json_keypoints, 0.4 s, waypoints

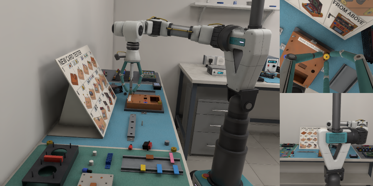R 547 -109 58, 0 0 -100, -17 -99 0, 23, tips 0 -18 199, 16 9 199, -15 9 199. Base. Camera 739 961 398, -21 -93 -31, -98 20 6
{"arm": {"points": [547.1, -109.3, 177.9, 550.9, -88.0, 58.0, 543.6, -129.9, 57.9], "thumb": [0.0, -17.6, 198.9], "index": [15.7, 8.5, 199.2], "middle": [-15.2, 8.8, 199.3]}, "base": [0.0, 0.0, 0.000]}

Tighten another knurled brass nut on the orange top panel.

{"arm": {"points": [547.0, -109.6, 182.3, 550.6, -88.4, 62.3, 543.3, -130.3, 62.3], "thumb": [0.0, -18.1, 198.9], "index": [15.3, 8.2, 199.1], "middle": [-15.4, 8.8, 199.3]}, "base": [0.0, -0.2, 0.000]}
